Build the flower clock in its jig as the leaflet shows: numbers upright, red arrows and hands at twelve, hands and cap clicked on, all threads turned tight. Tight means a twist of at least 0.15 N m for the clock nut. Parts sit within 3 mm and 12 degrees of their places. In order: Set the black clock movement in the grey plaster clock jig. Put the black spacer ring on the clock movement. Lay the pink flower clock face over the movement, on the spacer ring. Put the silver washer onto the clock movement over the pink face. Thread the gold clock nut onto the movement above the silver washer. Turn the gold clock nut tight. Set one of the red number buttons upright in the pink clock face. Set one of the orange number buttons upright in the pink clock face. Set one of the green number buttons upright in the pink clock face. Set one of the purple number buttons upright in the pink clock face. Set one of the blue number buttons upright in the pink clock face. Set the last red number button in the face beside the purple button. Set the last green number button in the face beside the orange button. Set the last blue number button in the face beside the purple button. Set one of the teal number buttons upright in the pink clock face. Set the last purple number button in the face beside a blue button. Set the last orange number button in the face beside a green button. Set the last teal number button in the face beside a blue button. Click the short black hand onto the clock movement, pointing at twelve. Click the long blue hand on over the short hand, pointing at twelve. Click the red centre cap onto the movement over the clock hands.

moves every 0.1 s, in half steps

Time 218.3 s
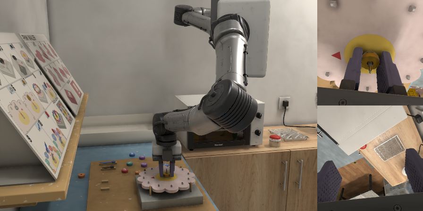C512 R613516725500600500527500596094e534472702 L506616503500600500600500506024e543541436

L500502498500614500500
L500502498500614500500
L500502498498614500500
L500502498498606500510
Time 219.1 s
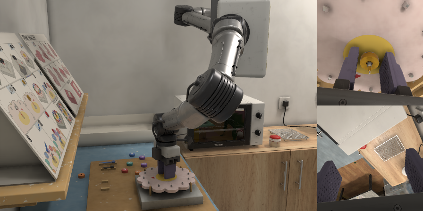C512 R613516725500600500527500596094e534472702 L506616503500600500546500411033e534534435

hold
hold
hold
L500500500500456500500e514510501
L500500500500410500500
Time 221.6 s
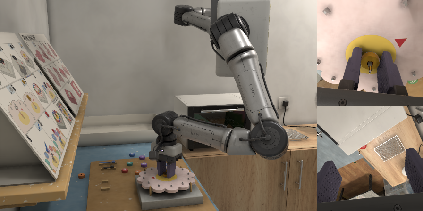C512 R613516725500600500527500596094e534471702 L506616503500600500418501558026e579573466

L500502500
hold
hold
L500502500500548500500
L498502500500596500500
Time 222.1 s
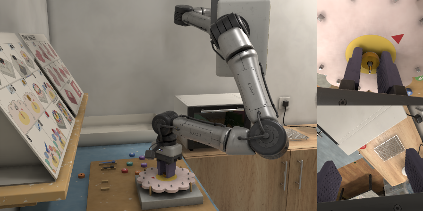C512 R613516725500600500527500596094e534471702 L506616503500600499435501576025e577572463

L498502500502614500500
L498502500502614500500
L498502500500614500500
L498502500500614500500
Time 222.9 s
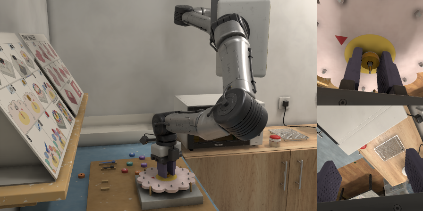C512 R613516725500600500527500596094e534471702 L506616503500600500584500555025e550547438

L498502500500614500500e453464485
L498502500500614500500
L498502500500614500500
L498502500500614500500
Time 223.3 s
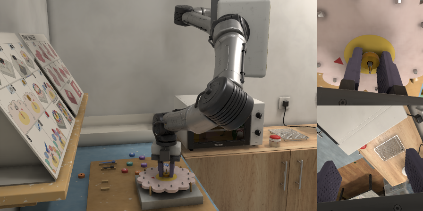C512 R613516725500600500527500596094e534472702 L506616503500600500596500473025e540539435

L498502500500614500500
L500502500500614500500
L500502500500614500500
L500502500500616500500
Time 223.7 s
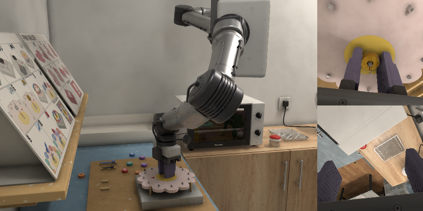C512 R613516725500600500527500596094e534472702 L506616503500600500543500410025e534535435

L500502500500614500500
L500502500500614500500
L500502500500612500500
L500502500500612500500
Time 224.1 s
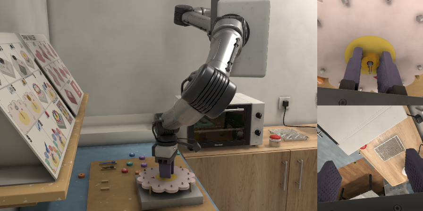C512 R613516725500600500527500596094e534472702 L506616503500600500460500408025e530532435

L500502500500612500500
L500502500500606500510
L500502500500566500508
L500502500500524500500
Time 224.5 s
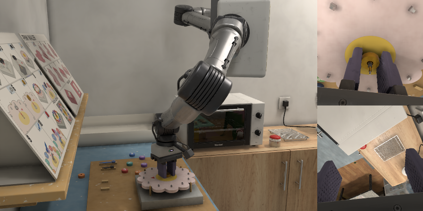C512 R613516725500600500527500596094e534472702 L506616503500600500415500448029e527530435

hold
hold
hold
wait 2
L500500500500452500500e512508499
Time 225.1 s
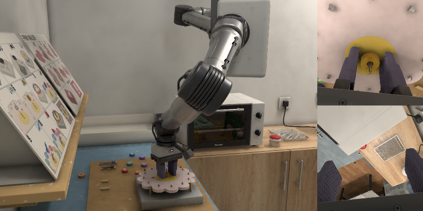C512 R613516725500600500527500596094e534472702 L506616503500600500417500445033e527530435

L500500500500404500500
L502500500500386500500
L500500500500386500500
L498500500500386500500
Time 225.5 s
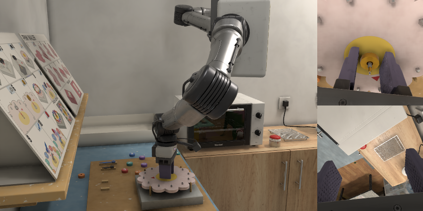C512 R613516725500600500527500596094e534471702 L506616503500600500486500401033e531532435

L500500500500384500500
L500500500500384500500
L500500500500386500500
L500500500500386500500e526520500
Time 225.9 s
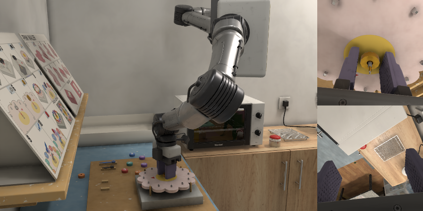C512 R613516725500600500527500596094e534471702 L506616503500600500558500419033e534535435

L500500500500386500500
L502500500500386500500
L500500500500386500500
L500500500500384500500
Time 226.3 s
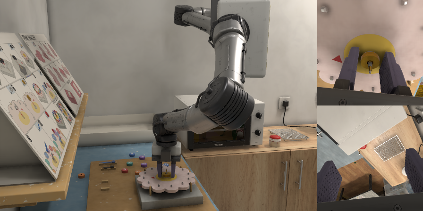C512 R613516725500600500527500596094e535472702 L506616503500600500600500503033e541539435

L500502500500386500500e543536514
L500502500500386500500
L500500500500386500500
L500500500500386500500
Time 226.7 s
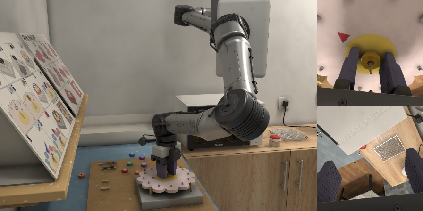C512 R613516725500600500527500596094e535472702 L506616503500600500571500570033e551547438

L500500502500386500500e564556536
L500500502500384500500
L502500502500384500500
L500500500498386500500
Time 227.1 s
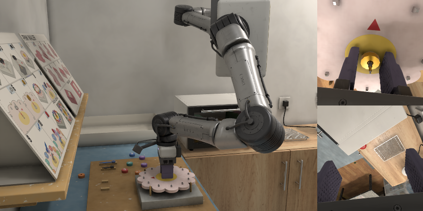C512 R613516725500600500527500596094e535472702 L506616503500600500491500600033e565559447

L500502500500394500482
L500502500500434500500
hold
L498498498498498500500
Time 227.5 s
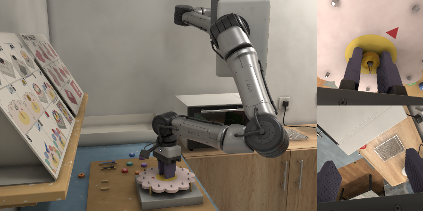C512 R613516725500600500527500596094e534472702 L507617503500600500444500583024e574567457

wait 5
L498498498500500500500
hold
hold
L498498498500550500500
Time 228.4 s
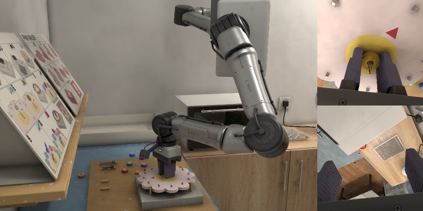C512 R613516725500600500527500596094e534472702 L506617503500600500448500585024e573567457

L498498498500598500500
L498498498500616500500
L498498500500618500500
L498498500500618500500
